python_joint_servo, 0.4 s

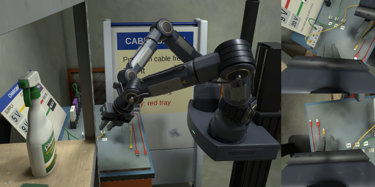R joints -21 53 12 85 -7 38 -60, 490 124 85, 3 45 -89, 100 2 4, 17. L joints 42 31 45 100 -31 30 120, 567 222 152, 49 -36 -79, -85 -40 -35, 22. Torso joints 527. Base. Camera 476 1046 630, -5 -92 -38, -100 5 0
right.servo_j([-0.362, 0.926, 0.210, 1.481, -0.118, 0.664, -1.039])
right.gripper.move(0.017)
left.servo_j([0.725, 0.549, 0.787, 1.741, -0.533, 0.519, 2.094])
left.gripper.move(0.022)
torso.move(0.527)
base.move(0.000, 0.000, 0.000)

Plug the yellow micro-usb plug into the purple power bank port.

right.servo_j([-0.409, 0.999, 0.213, 1.468, -0.104, 0.621, -0.986])
left.servo_j([0.693, 0.530, 0.859, 1.674, -0.536, 0.829, 1.866])
